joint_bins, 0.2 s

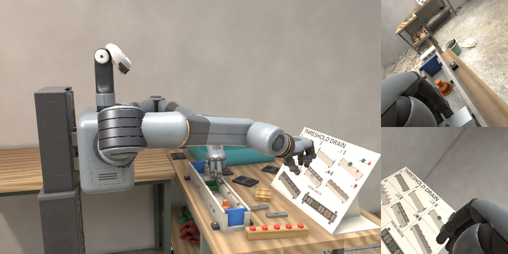R joints 55 116 -55 122 115 -14 -5, 590 -343 256, 45 21 -87, 79 36 50, 19, tips 17 29 124, 25 65 125, 6 64 124, -13 40 67. L joints 72 69 -68 126 106 -50 -27, 454 29 100, 1 -3 -100, 5 100 -3, 17, tips 17 -28 124, 25 -61 125, 6 -62 124, -14 -43 56. Torso joints 584. Base. Camera 56 -1111 565, 25 94 -21, 97 -25 0

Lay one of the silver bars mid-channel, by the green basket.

128 128 128 127 129 128 127 50 128 128 128 128 128 128 128 128 128 128 128 128 131 124 124 126 124 124 138 6 128 128 128 128 128 128 128 128 128 128 128 128 128 128 128 128
